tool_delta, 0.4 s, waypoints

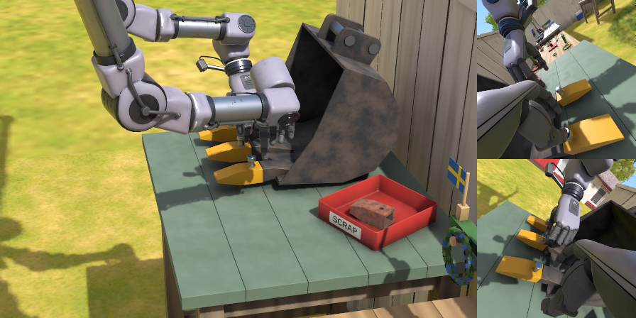R 60 760 1560, 0 100 -1, 11 1 99, 61, tips 15 9 124, 24 84 126, 5 84 126, -14 84 122, -36 85 110. L 12 789 1693, 2 100 -2, -41 2 91, 28, tips 16 -27 123, 23 -70 125, 5 -70 125, -13 -70 122, -33 -70 110. Base. Camera 879, 0 45 89, 100 0 0

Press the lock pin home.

R501498501500500500500t499499500i500500500m500500500r500500500l500500500 L507500486502501500510t499509502i500496500m500496500r500496500l499496500 B500500500
